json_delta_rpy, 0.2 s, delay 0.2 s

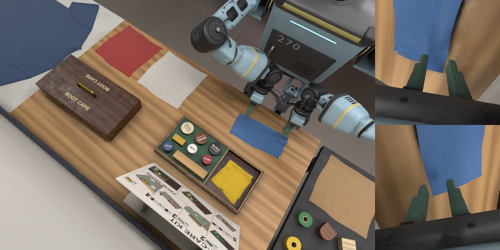R 325 -37 44, 38 4 -92, 92 7 39, 30. L 316 142 44, 37 4 -93, -93 -7 -37, 30. Base. Camera 926 -31 969, -37 -19 -91, -56 82 6

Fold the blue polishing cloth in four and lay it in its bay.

{"right": {"position": {"x": 1.4, "y": -0.1, "z": 11.4}, "rotation": {"roll": -0.4, "pitch": 3.1, "yaw": 0.0}, "grip": 0.31}, "left": {"position": {"x": 1.6, "y": -0.6, "z": 11.8}, "rotation": {"roll": -0.3, "pitch": 4.1, "yaw": -0.1}, "grip": 0.32}}
